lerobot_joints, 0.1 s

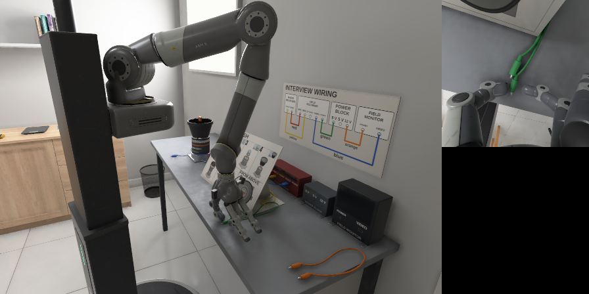R joints 49 67 8 131 -162 25 -170, 286 -194 10, 0 -3 -100, 7 -100 3, 23, tips 0 -24 158, 30 125 157, 0 22 160, -30 124 158. Torso joints 971. Base. Camera -235 -783 579, 61 72 -33, 77 -64 1
{"j1.pos": 49.2, "j2.pos": 67.4, "j3.pos": 8.0, "j4.pos": 130.7, "j5.pos": -161.5, "j6.pos": 24.5, "j7.pos": -169.5, "grip.pos": 15, "thumb_x.pos": 0.0, "thumb_y.pos": -24.2, "thumb_z.pos": 158.0, "index_x.pos": 30.3, "index_y.pos": 125.1, "index_z.pos": 156.7, "middle_x.pos": 0.0, "middle_y.pos": 22.5, "middle_z.pos": 160.3, "ring_x.pos": -30.3, "ring_y.pos": 123.6, "ring_z.pos": 158.0, "t1.pos": 971.3, "forward.pos": 0.0, "left.pos": 0.0, "turn_left.pos": 0.0}

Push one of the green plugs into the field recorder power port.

{"j1.pos": 49.8, "j2.pos": 67.2, "j3.pos": 7.3, "j4.pos": 129.7, "j5.pos": -161.7, "j6.pos": 23.1, "j7.pos": -169.6, "grip.pos": 15, "thumb_x.pos": 0.0, "thumb_y.pos": -24.8, "thumb_z.pos": 157.8, "index_x.pos": 30.3, "index_y.pos": 125.0, "index_z.pos": 156.8, "middle_x.pos": 0.0, "middle_y.pos": 22.4, "middle_z.pos": 160.4, "ring_x.pos": -30.3, "ring_y.pos": 125.8, "ring_z.pos": 155.9, "t1.pos": 971.3, "forward.pos": 0.1, "left.pos": 0.0, "turn_left.pos": 0.0}
